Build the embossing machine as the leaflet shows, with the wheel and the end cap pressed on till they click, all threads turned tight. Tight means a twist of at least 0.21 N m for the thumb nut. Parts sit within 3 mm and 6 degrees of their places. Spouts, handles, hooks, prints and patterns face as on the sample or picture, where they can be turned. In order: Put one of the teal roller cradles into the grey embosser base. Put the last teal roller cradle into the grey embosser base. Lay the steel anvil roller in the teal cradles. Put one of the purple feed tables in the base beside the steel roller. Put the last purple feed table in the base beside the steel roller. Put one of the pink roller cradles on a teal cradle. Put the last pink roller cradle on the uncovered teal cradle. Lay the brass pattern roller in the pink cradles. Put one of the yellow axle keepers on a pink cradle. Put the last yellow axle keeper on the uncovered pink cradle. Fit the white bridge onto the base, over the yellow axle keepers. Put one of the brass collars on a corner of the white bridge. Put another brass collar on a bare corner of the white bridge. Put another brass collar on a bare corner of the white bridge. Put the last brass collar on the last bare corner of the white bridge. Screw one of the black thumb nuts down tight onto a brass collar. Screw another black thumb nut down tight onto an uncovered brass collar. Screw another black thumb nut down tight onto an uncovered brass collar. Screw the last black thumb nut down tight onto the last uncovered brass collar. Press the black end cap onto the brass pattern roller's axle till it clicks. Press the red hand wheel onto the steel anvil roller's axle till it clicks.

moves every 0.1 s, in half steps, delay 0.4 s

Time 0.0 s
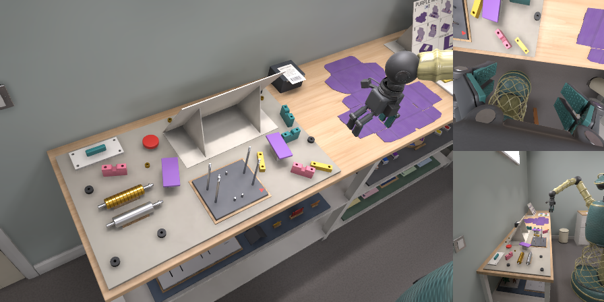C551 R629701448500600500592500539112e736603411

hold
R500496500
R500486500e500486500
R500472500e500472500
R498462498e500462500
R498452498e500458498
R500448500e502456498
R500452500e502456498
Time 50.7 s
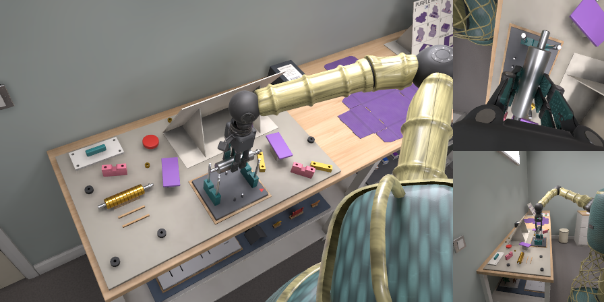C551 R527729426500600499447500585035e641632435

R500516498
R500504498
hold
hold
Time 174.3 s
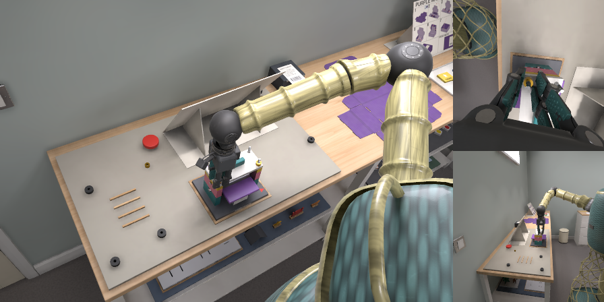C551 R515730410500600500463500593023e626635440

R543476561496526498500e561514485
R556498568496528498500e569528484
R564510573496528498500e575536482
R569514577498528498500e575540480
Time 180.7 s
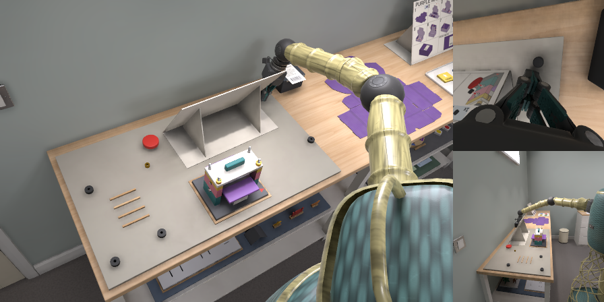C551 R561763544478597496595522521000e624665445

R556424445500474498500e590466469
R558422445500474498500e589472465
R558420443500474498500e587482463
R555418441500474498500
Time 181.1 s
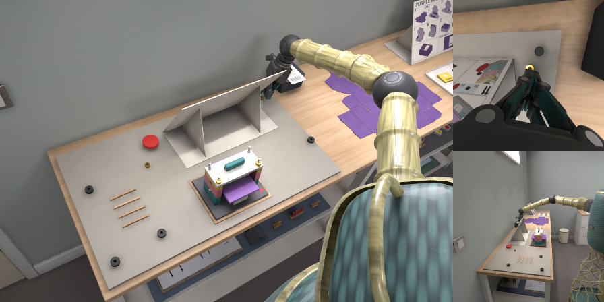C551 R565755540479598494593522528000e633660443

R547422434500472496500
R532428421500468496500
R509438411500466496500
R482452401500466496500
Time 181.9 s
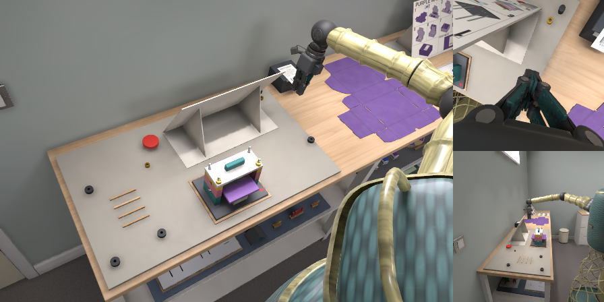C551 R586723512485598489575518564000e670653425

R424498404500474498500
R424498406500474498500
R426500408500474498500
R428502410500474500500
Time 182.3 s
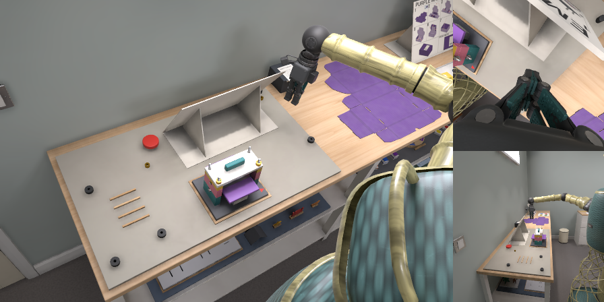C551 R575719492490599488559516580000e673654423

R430502411500474500500
R435502415500474500500e473492514
R441504423500476500500
R452506434500480502500
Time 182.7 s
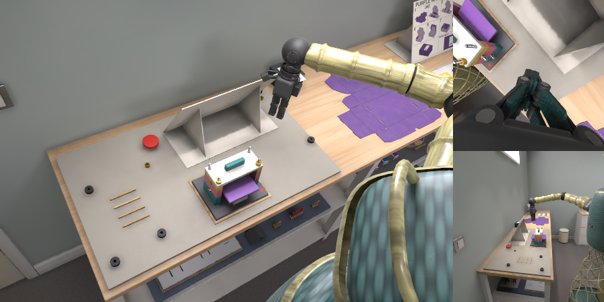C551 R560719472494599488542514590000e669650426

R464506449498482502500
R473510462498486502500
R478512472500492500500
R487514483
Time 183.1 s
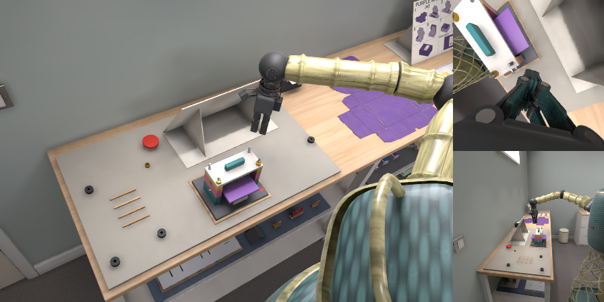C551 R544719452498599488524512596000e661646429

R493510491
hold
R502502502
hold
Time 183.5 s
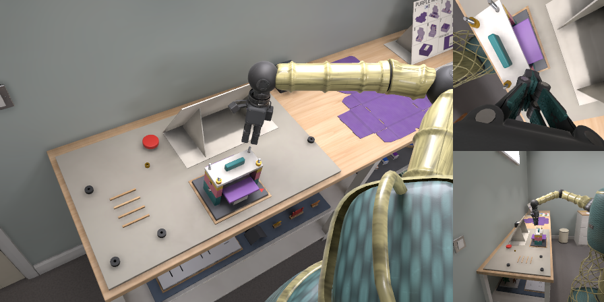C551 R538721444498599488514512598000e655643432

hold
hold
hold
hold
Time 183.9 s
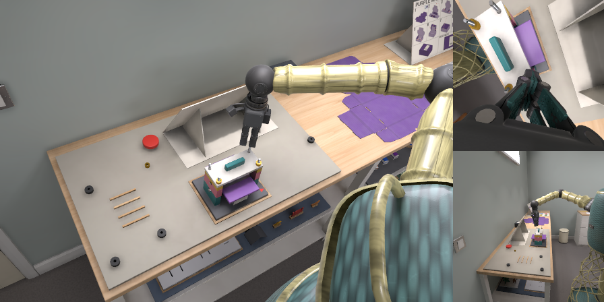C551 R537722443498599488514512598000e655643432

hold
hold
hold
hold
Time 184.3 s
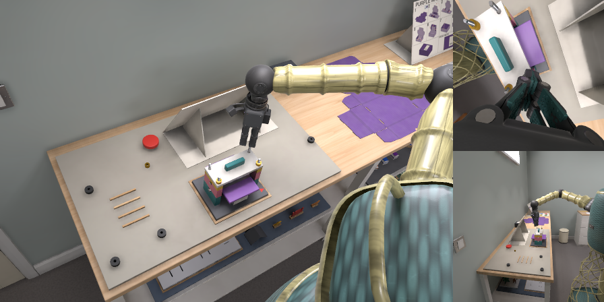C551 R537722443498599488514512598000e655643432

R504496504500500500525
R513496511500504500500
R528496524500510500500
R543498539500514500500e539528485
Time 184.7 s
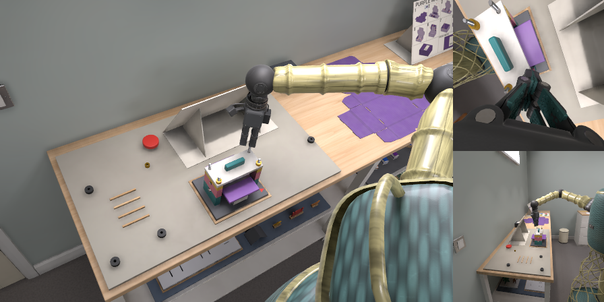C551 R537722443498599488514512598000e655643432

R559500555500518500500
R572500566500522500500
R578500570500526500500
R578498572502526500500
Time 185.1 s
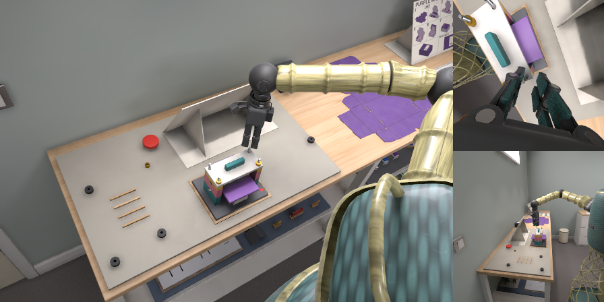C551 R540722446498599488517512598025e658644431

R578500572502526498500
R578500572500526498500
R578500574500526500500
R576500574502526500500
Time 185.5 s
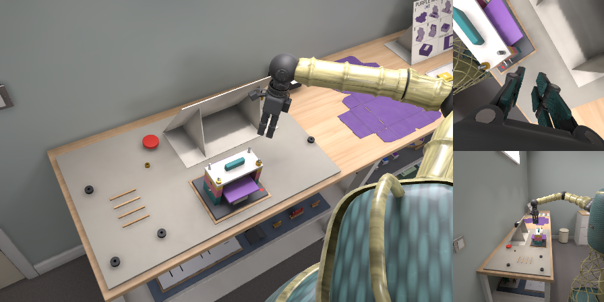C551 R555722460495599488533513594025e670652425

R571502578502528498500
R561508585502528498500
R542518593502530498500e483496513
R522528597502532498500
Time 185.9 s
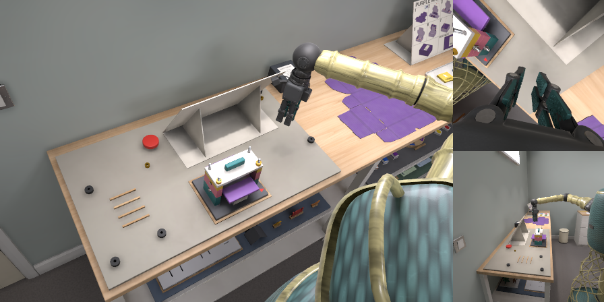C551 R573722476493599489551513585025e679658419

R498536595502530498500
R478538592502528498500
R461542589504528498500
R451542586504528500500e408486552
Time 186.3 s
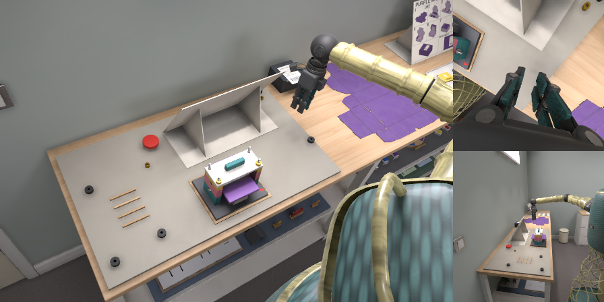C551 R586724495491599491568513572025e680659419

R449542583504526500500e404498550
R448544581504526500500e398506549
R446544579504526500500e392518547
R446544575504524498500e389534543
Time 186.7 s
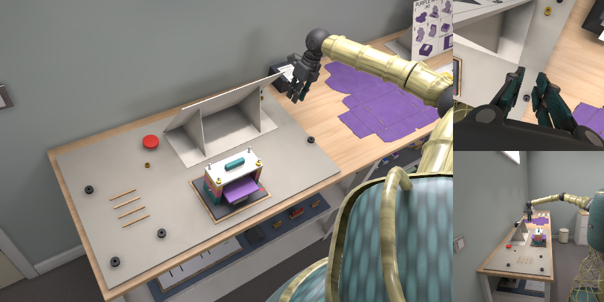C551 R585734516490599492582513555025e665653429

R442546555504516500500e399538536
R438546531504510500500e416538525
R443538511
R452532500502502500500
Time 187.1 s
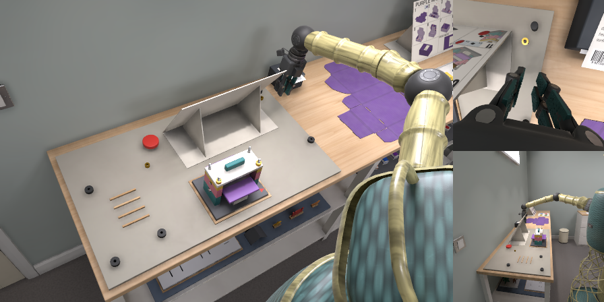C551 R575744535488599494592513538025e643652439

R470524498
R486518499
R498512498
hold
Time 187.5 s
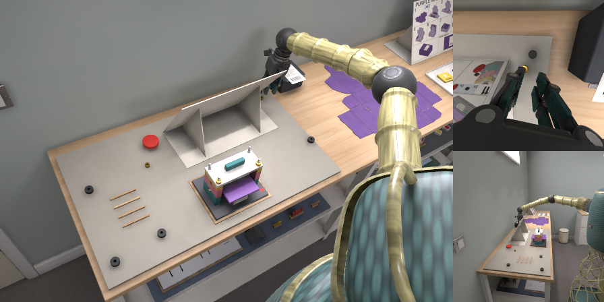C551 R564753544489599496595512530025e625657445

R506506503
hold
hold
hold
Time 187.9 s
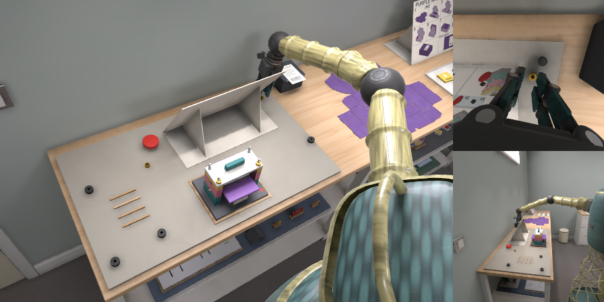C551 R559757543489599497595512530025e621660446

hold
hold
hold
hold
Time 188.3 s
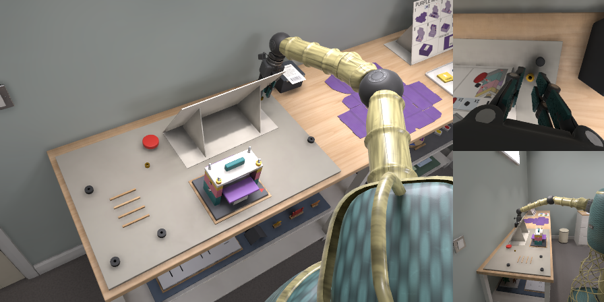C551 R560758544488599496595512529025e621661446

R496496496
R496496496
hold
hold
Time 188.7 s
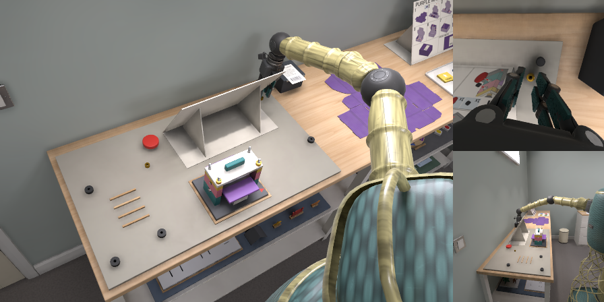C551 R560758544488599496595512529025e621660446

R502502500
hold
hold
R500504500
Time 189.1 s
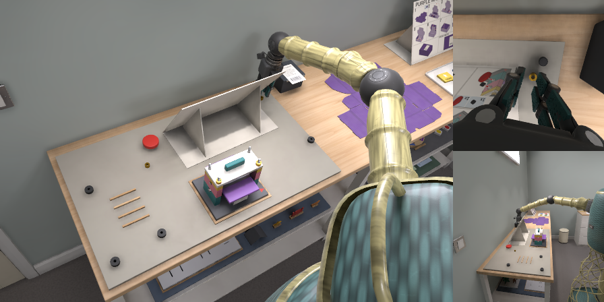C551 R559757543488599497595512529025e621661446

R502512500
R504526502
R504534502500500502500
R504530502
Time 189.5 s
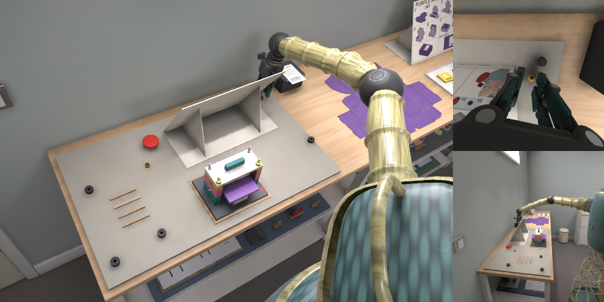C551 R559757544488599496595512529025e621661446

R502518502
R502510500
hold
hold
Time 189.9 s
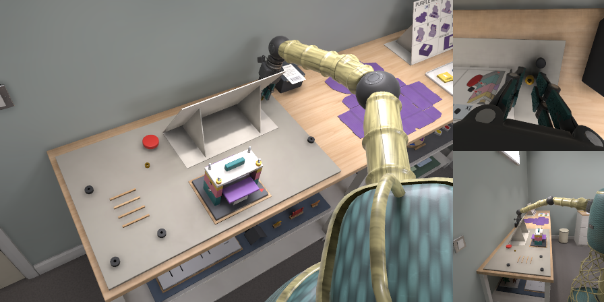C551 R560763544488599496595513529025e620664446

R500506498500500500475
hold
hold
R498504498
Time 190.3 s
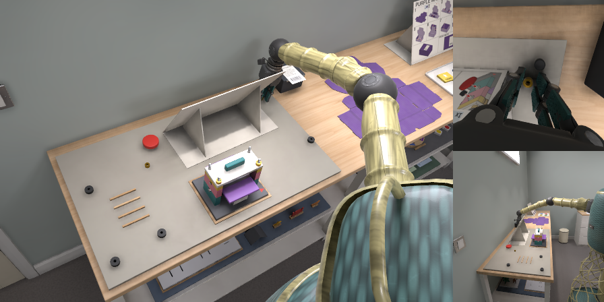C551 R560765545487599496595513529025e619665446

hold
hold
R498494498
R498480498
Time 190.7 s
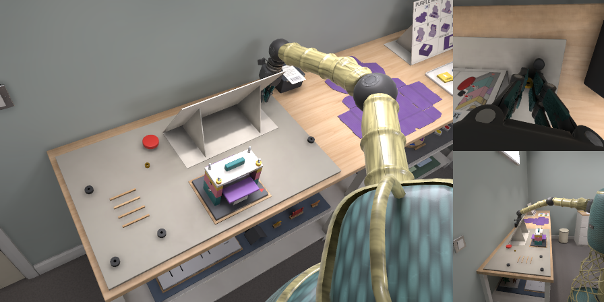C551 R561765545488599496595513530013e619665446

R500456498500496500500e512484499
R500434498500490500500e514476497
R500412498500486498500e514466495
R498398498500482498500
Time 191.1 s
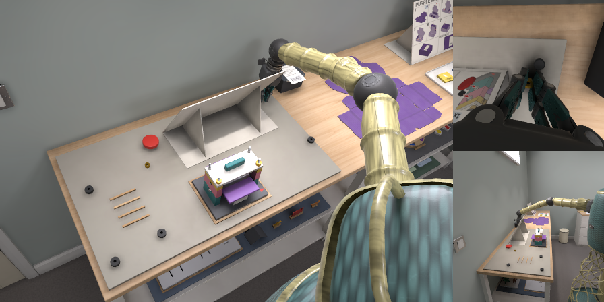C551 R560765545488599496595513530013e619665446

R500394498500480498500
R500394498500480498500
R500392498500482500500
R500392498500482500500e505464494
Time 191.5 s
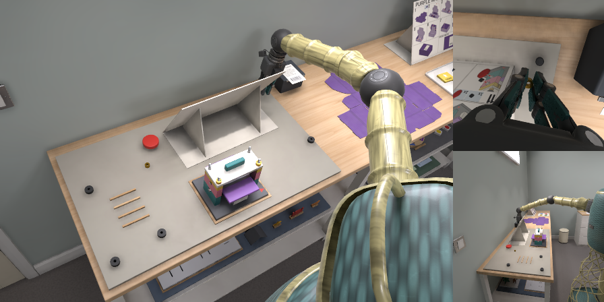C551 R560752545488599496593513536013e622660445

R500392498500480498500e498464494
R500394496500480498500e496464494
R495394488500480498500
R494398476500478498500
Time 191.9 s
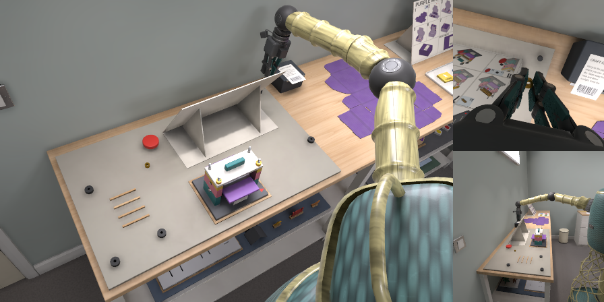C551 R561729545489599495586512549013e624649444

R488408455500476498500
R484426433500474500500
R481450413500474500500e562480479
R478470401500476500500e565492481
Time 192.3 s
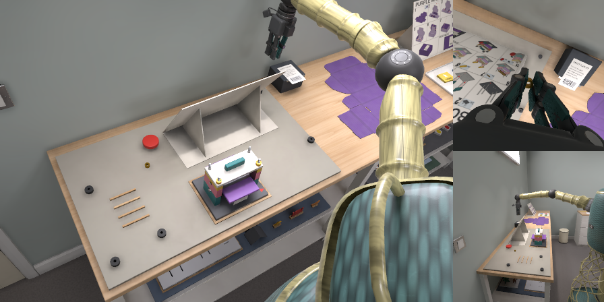C551 R561706544491599493578511561013e624641442

R475488398498480500500e560496479
R473496396498480500500e553500482
R473500394498480500500e549502482
R475502392498480500500e543506484
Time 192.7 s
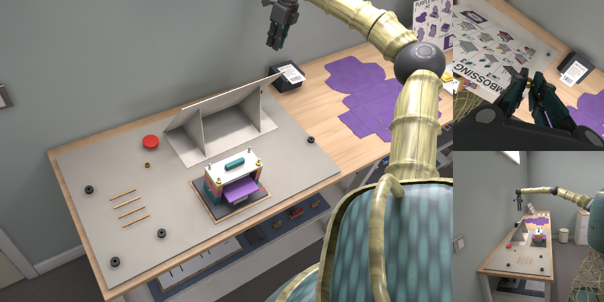C551 R558689530493600493565510575013e634633438

R475502392498480500500e539510487
R473504394500482500500
R473514396500480500500
R473522396498480500500
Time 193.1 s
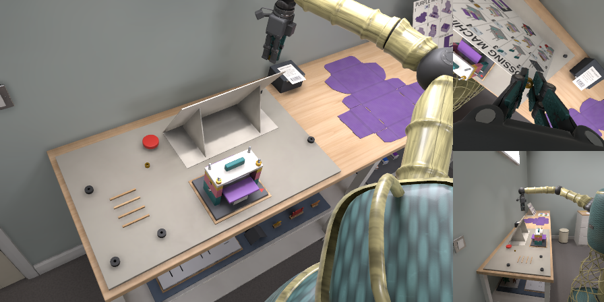C551 R552688508495600493553509585013e646633433

R476534400498480500500
R478546403498478500500e512518499
R479558411498480500500e510522501
R479568417500480500500e504520504
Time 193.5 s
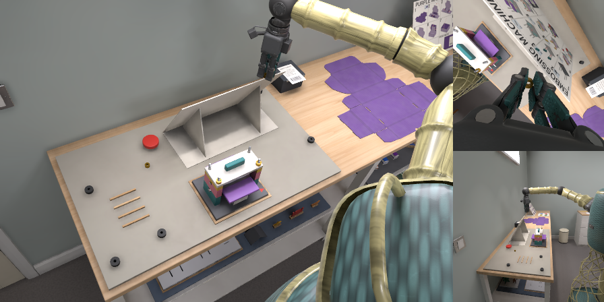C551 R547689486496600493539508592013e654634430

R479572421500480500500e502516504
R482570427500482500500e497516506
R485564437498484500500
R488556447500486502500
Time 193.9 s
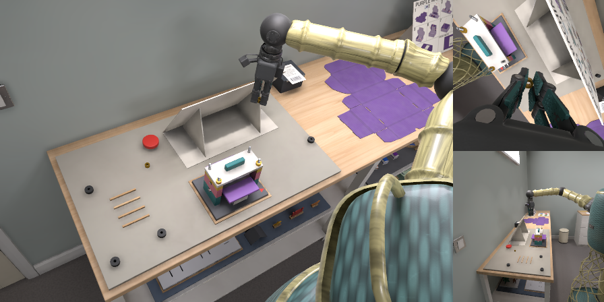C551 R543698465498600493525507597013e658637429

R491546461500490502500
R494536472500494500500
R497526484
R498518494500498500500
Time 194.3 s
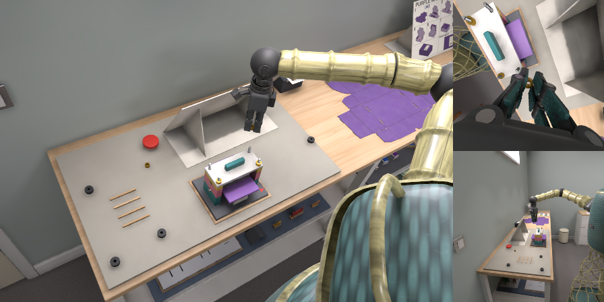C551 R539713450499600493511507599013e657640431

R500508500
R500502500
hold
hold
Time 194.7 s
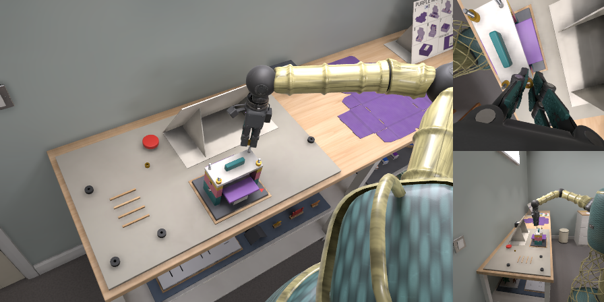C551 R538722443499600493506507600013e655641432

hold
hold
hold
hold
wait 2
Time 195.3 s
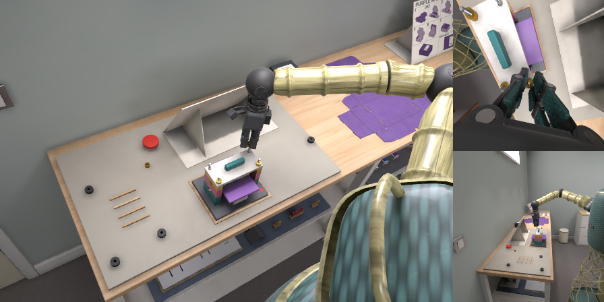C551 R538723443499600493505507600013e655642432

hold
R502500500
hold
R500500500
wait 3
R502500498
